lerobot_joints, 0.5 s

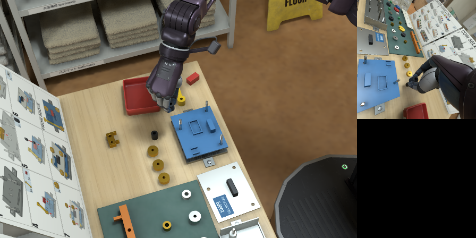R joints 107 50 -104 93 102 -51 -1, 559 -151 958, 0 0 -100, 73 68 0, 3, tips 13 27 104, 13 49 105, 6 37 54, -8 34 49, -18 33 45. Torso joints 568. Base. Camera 766 552 1923, -18 -56 -81, -94 34 -3
{"j1.pos": 107.2, "j2.pos": 49.6, "j3.pos": -104.2, "j4.pos": 93.3, "j5.pos": 101.6, "j6.pos": -51.3, "j7.pos": -0.9, "grip.pos": 4, "thumb_x.pos": 12.8, "thumb_y.pos": 27.1, "thumb_z.pos": 104.0, "index_x.pos": 13.4, "index_y.pos": 48.9, "index_z.pos": 105.3, "middle_x.pos": 5.7, "middle_y.pos": 37.0, "middle_z.pos": 54.2, "ring_x.pos": -8.3, "ring_y.pos": 33.9, "ring_z.pos": 49.2, "little_x.pos": -17.8, "little_y.pos": 33.2, "little_z.pos": 44.6, "t1.pos": 568.3, "forward.pos": 0.0, "left.pos": 0.0, "turn_left.pos": 0.0}

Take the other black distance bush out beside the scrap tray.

{"j1.pos": 103.0, "j2.pos": 47.4, "j3.pos": -110.8, "j4.pos": 86.3, "j5.pos": 90.4, "j6.pos": -43.2, "j7.pos": 14.4, "grip.pos": 0, "thumb_x.pos": 13.9, "thumb_y.pos": 44.7, "thumb_z.pos": 97.4, "index_x.pos": 16.2, "index_y.pos": 31.9, "index_z.pos": 97.9, "middle_x.pos": 5.7, "middle_y.pos": 38.0, "middle_z.pos": 52.8, "ring_x.pos": -8.3, "ring_y.pos": 35.0, "ring_z.pos": 47.7, "little_x.pos": -17.8, "little_y.pos": 34.2, "little_z.pos": 42.9, "t1.pos": 567.8, "forward.pos": -0.2, "left.pos": 0.0, "turn_left.pos": 0.0}
